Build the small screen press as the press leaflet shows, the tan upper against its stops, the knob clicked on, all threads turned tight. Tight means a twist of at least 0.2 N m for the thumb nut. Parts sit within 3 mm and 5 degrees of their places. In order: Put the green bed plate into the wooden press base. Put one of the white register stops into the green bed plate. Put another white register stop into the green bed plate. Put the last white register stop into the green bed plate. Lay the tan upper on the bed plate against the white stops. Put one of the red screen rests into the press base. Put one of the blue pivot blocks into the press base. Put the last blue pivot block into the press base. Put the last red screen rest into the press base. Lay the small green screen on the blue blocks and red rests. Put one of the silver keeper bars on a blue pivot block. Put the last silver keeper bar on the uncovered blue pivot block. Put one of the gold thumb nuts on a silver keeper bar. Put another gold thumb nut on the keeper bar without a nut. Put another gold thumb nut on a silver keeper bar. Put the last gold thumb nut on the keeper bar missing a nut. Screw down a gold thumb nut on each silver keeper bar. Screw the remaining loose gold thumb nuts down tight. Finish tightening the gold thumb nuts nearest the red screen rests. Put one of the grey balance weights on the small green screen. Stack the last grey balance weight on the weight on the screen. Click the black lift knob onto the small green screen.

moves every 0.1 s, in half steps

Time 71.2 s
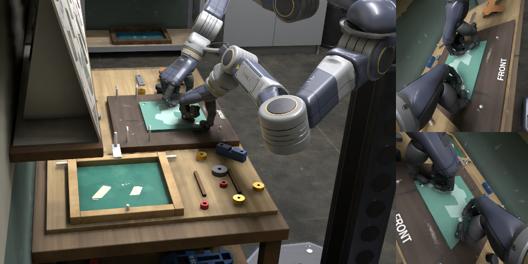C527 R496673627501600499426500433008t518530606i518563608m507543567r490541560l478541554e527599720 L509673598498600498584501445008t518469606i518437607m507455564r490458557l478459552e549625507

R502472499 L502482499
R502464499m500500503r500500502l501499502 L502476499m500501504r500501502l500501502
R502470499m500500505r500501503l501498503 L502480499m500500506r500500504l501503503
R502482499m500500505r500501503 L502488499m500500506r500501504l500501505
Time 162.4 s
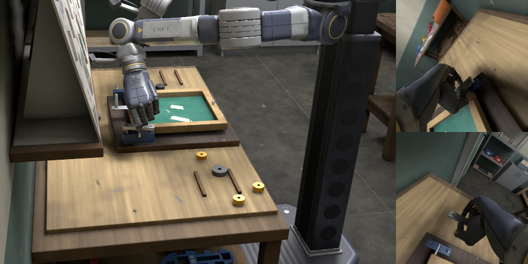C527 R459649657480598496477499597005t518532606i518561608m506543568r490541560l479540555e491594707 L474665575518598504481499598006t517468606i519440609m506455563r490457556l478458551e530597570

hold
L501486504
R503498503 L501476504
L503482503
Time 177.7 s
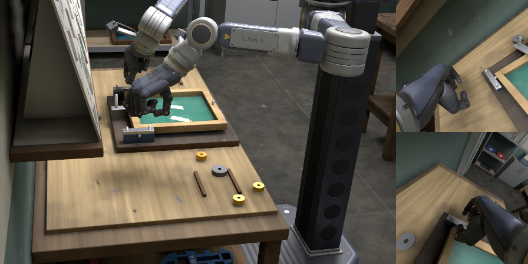C527 R459660639479598494478502597014t517526606i517566607m506544569r490542559l478540553e498596687 L480649556500600501598500521012t518473606i517433608m506457574r490460566l479461560e583599545

R501496504m500500506r500499504l500499504
Rt500501500m500500504r500501503
Rr500500502l500500502
Rm500500501r500500502 B500502500
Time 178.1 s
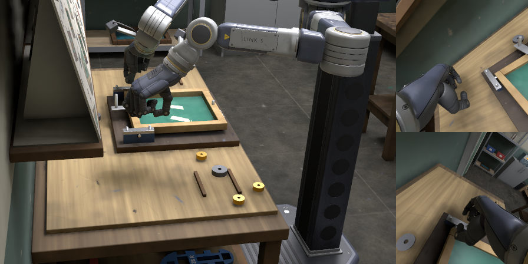C527 R459660639479598494478501598012t517527606i517566607m506543573r490541564l478539558e498596687 L480649556500600501598500521012t518473606i517433608m506457574r490460566l479461560e583599545

Rm500500501l501500502 B500510500
Rr500500502 B500522500
Rr500499501 B499534500
R504500493502500499500r500499501l500500501 B499544501
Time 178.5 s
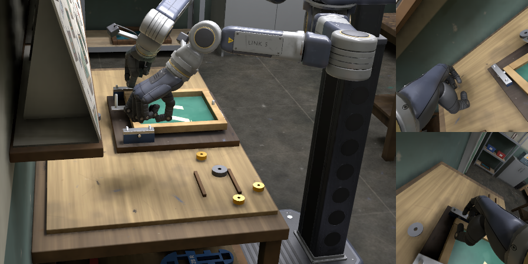C527 R461660629479598493478502597012t517528606i517567607m506543574r490541566l479539559e500596679 L482649546500600500598500521012t518473606i517433608m506457574r490460566l479461560e585599536

B499550501
B499552500
B499550500
B500543500
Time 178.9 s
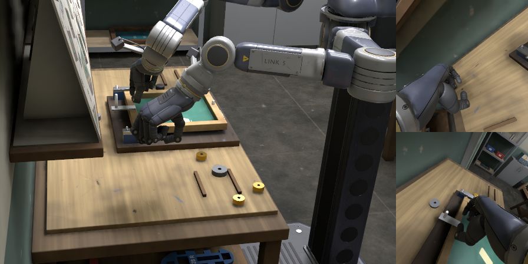C527 R467661606480598494478501597012t517528606i517567607m506543574r490540566l478539560e505596657 L488649523500600501598500521012t518473606i517433608m506457574r490460566l479461560e590599514

B500534500
B500522500
B500509500
hold
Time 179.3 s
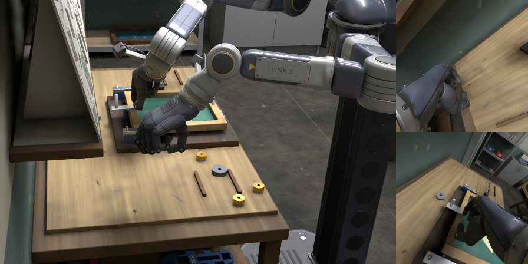C527 R468661598480598494478501597012t517528606i517567607m506543574r490540566l478539560e507596647 L489649515500600501598500521012t518473606i517433608m506457574r490460566l479461560e592598504

hold
hold
hold
hold
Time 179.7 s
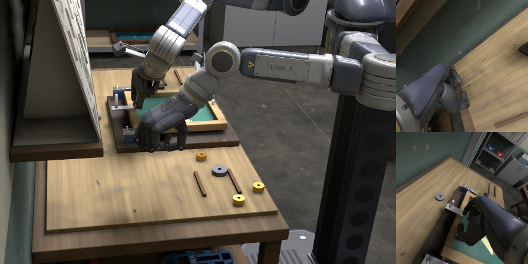C527 R468660599480598494478501598012t517528606i517567607m506543574r490540566l478539560e507596647 L489649516500600501598500521012t518473606i517433608m506457574r490460566l479461560e592599504

hold
hold
hold
R502488501
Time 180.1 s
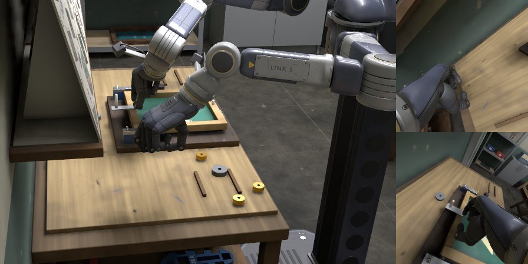C527 R468660599480598494478501598012t517528606i517567607m506543574r490540566l478539560e507596647 L489649516500600500598500521012t518473606i517433608m506457574r490460566l479461560e592599504

R502480501
R502486501
L502498501
R501498504
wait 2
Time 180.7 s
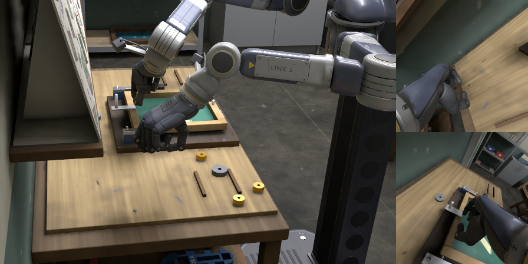C527 R468658598480598494478501597012t517528606i517567607m506543574r490540566l478539560e507594647 L489649516500600501598500521012t518473606i517433608m506457574r490460566l479461560e592599504

hold
Lt500501501i500499502m500500501
Lt500506509i499491511m500499509
Lt500518517i500478517m498486535
Lt499530516i503468513m499463547
Lt498530507i505475505m500443537
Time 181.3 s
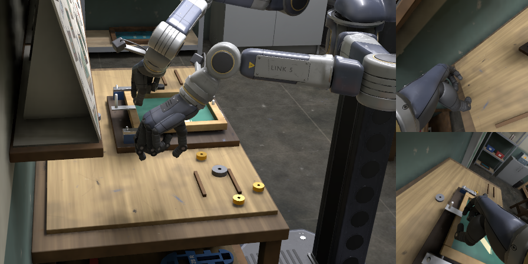C527 R468658598480598494478501597012t517528606i517567607m506543574r490540566l478539560e507594647 L489649516500600501598500521049t518491624i517409625m504444610r490460566l479461560e592599504

Lt498521499i506488500m502457515
Lt498510498i504494499m502475501
Lm501488499
Lm500493500
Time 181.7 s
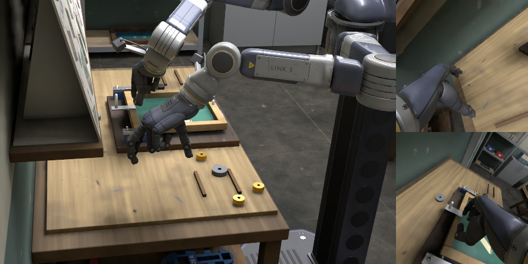C527 R468658598480598494478501597012t517528606i517567607m506543574r490540566l478539560e507594647 L489649516500600501598500521096t515512623i523395624m506397625r490460566l479461560e592599504

hold
hold
Rt501498503i500501503m500500502
Rt501490512i499512514m499501516
Rt502475518i500527518m498519539
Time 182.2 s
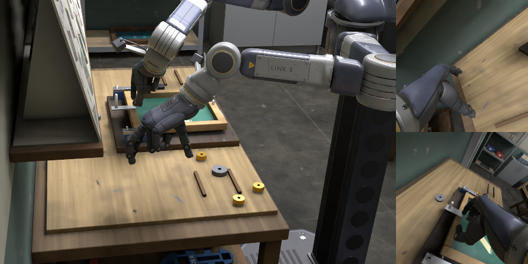C527 R468658598480598494478501597023t518521615i516575618m506543585r490540566l478539560e507594647 L489649516500600501598500521096t515512623i523394624m506394625r490460566l479461560e592599504

Rt499470514i504534511m499552546
Rt498473505i505522503m501555533
Rt497485499i506511499m502541511
Rt498492498m501519500
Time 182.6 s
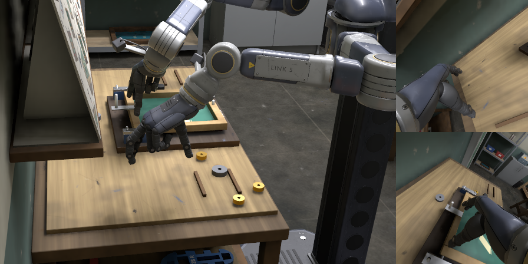C527 R468658598480598494478501597096t516490624i522604625m506601627r490540566l478539560e507594647 L489649516500600501598500521096t515512623i523394624m506394625r490460566l479461560e592599504

hold
hold
R523494485501486498500t500506501i501498500m500498499 L528512502500510500500t500498501i500505501m500503500
R546488466502468493500t500511502i500489501m500489500 L557526502500520500500t500490501i500513501m500511500
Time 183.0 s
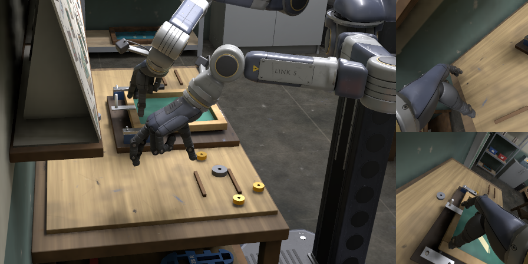C527 R471657596482598493470501595096t515492624i524601626m506604625r490540566l478539560e508594647 L493651516500600501599500516096t515511623i523398625m506396625r490460566l479461560e595600504

R573482441504452491500t500514501i500489500m500488500 L590538501500530500500t500489501i501514501m500512500e586540502
R593482425505438490500t500512500m500487500 L611548503500538500500t500487501i501511500m500512500e606550513
R599490419507432490500t500509499i500492499m500488500 L618554503500542500500i500511500m500512500e609558525
R597506420509432489500t499511500i500489500m500488500 L611552503500540500500i500511500m500512500e599558534
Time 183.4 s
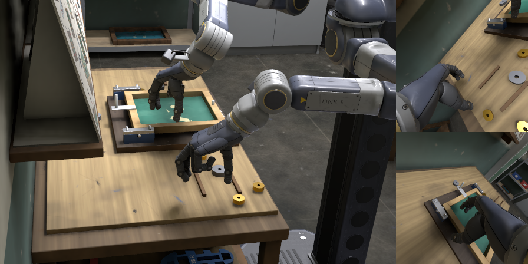C527 R492655579493600493430500572066t515507624i523588625m506587625r490540566l478539560e512590641 L516662516500600500599500488067t515496626i524415626m506412625r490460566l479461560e617610507

R589530426510438491500t500513500i500488500m500488500 L593544504500534500500t500497498i500511500m500512500e581546535
R579552435508446493500t500512500i500488500m500488500 L573534506499528498500t500492499i500510500m500512500
R564556448507456496500t500501500i500499500m500499500e530524460 L551522504499520498500t500490500i500505500m500505500
R549546461506466498500t500505499i500497499m500497499r500500499l501500499 L532514501500512500500t500489500i500504500m500505500
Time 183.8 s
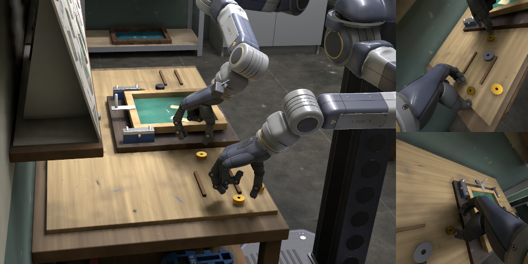C527 R508666566499600499408500540046t515517624i523578625m506577625r490540566l478539560e519594631 L530669517499600500595501470048t515488625i524425626m506424625r490460566l479461560e631618514

R533532476504478499500t500502500i500496500m500497500r500500501l501500500 L515506502t501500500m500501500
R519520488501486498500t500504500 Lt500497499i500504499m500504499r500500499l500500499
R509508495i500499500m500499500r500500501 Lt500497500i500501500m500502500r500499500l500499500
Rt500508499i500497499m500497499r500500498l500500499 Lt500495500m500501500r500500501
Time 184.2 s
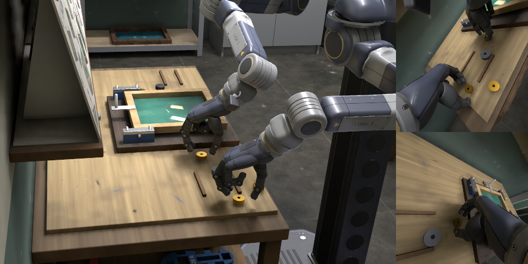C527 R512670563500600500405500532037t515521624i523573625m506573625r490540566l479539560e521597628 L531669517499600500595501469040t515483624i524428625m506427625r490459566l479461559e632619515

Rt500501500i500499500m501500500r500500499l500499500 L502498501t500495500i500499500r500500501
Rt500499500 Li500501500m500502500r500500499
Rm500501501r500500501l500500501 Li500499500m500500501r500500499l500501500
Rt500498500 Li500499500
Lm500499500
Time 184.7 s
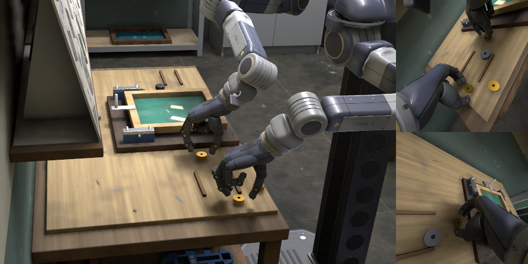C527 R512669563500600500405500532037t515521624i523572625m506573626r490540566l479539560e521597628 L532669517499600500595501469037t515479624i524427625m506427625r490460566l478461560e633619515

hold
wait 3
R500510508 L500510506499500498500
R501522512501500502500 L499522511
R501524510 L501524510
